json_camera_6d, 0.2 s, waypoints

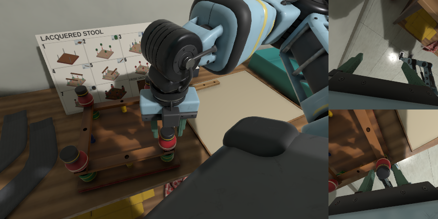R 9 55 374, 0 68 73, 100 -6 6, 50. L -536 423 31, 0 68 73, 78 -46 43, 110. Base. Head -39 47. Camera 468, 0 -68 -73
{"right": {"position": [0.009, 0.055, 0.374], "rotation": [-0.084, -0.727, 0.681, 0.996, -0.058, 0.060], "gripper": 0.050}, "left": {"position": [-0.536, 0.423, 0.031], "rotation": [-0.629, -0.568, 0.531, 0.777, -0.459, 0.430], "gripper": 0.110}, "base": [0.000, 0.000, 0.000], "head": [-0.679, 0.819]}

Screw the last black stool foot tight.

{"right": {"position": [0.020, 0.007, 0.331], "rotation": [-0.083, -0.727, 0.681, 0.997, -0.057, 0.061], "gripper": 0.085}, "left": {"position": [-0.536, 0.422, 0.031], "rotation": [-0.629, -0.568, 0.531, 0.777, -0.460, 0.430], "gripper": 0.110}, "base": [0.000, 0.000, 0.001], "head": [-0.678, 0.819]}
